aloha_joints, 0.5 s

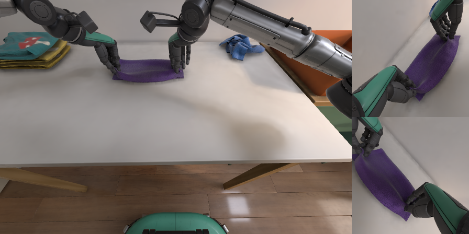R joints 108 26 -77 90 60 -76 46, 655 -3 828, 0 -1 -100, 95 30 -1, 0, tips 17 40 126, 22 56 127, 2 49 126, -13 47 121, -28 49 109. L joints -35 125 56 99 96 -46 21, 650 216 830, 0 -2 -100, -93 37 -1, 0, tips 16 -37 125, 22 -53 126, 2 -50 126, -13 -47 122, -28 -49 110. Torso joints 81. Base. Head 0 32. Camera 246 0 1086, 59 0 -81, 0 -100 0
[-0.611, 2.187, 0.979, 1.720, 1.675, -0.802, 0.360, 0.00, 0.016, -0.037, 0.125, 0.022, -0.053, 0.126, 0.002, -0.050, 0.126, -0.013, -0.047, 0.122, -0.028, -0.049, 0.110, 1.883, 0.446, -1.337, 1.562, 1.051, -1.327, 0.803, 0.00, 0.017, 0.040, 0.126, 0.022, 0.056, 0.127, 0.002, 0.049, 0.126, -0.013, 0.047, 0.121, -0.028, 0.049, 0.109, 0.081, 0.000, 0.000, 0.000, -0.001, 0.559]

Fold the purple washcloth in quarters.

[-0.595, 2.185, 1.006, 1.693, 1.722, -0.812, 0.289, 0.00, 0.020, -0.076, 0.105, 0.018, -0.029, 0.115, 0.005, -0.038, 0.120, -0.013, -0.047, 0.122, -0.028, -0.049, 0.110, 1.903, 0.450, -1.306, 1.550, 1.063, -1.314, 0.758, 0.00, 0.020, 0.080, 0.105, 0.019, 0.034, 0.117, 0.005, 0.038, 0.120, -0.013, 0.047, 0.121, -0.028, 0.049, 0.109, 0.081, 0.000, 0.000, 0.000, -0.001, 0.559]
